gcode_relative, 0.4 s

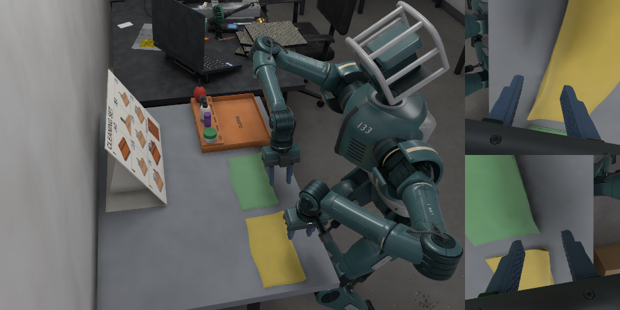R 345 24 80, -1 20 -98, -100 0 1, 45. L 349 238 81, 0 -21 -98, 100 1 0, 45. Base. Camera 719 997 1107, -16 -73 -67, -98 20 2

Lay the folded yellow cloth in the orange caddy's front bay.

T1 G91 G1 X5.5 Y71.0 Z-3.5 A0.1 B0.0 C-0.2 S44.6
T2 G91 G1 X5.2 Y72.6 Z-4.4 A0.0 B0.2 C-0.5 S44.8
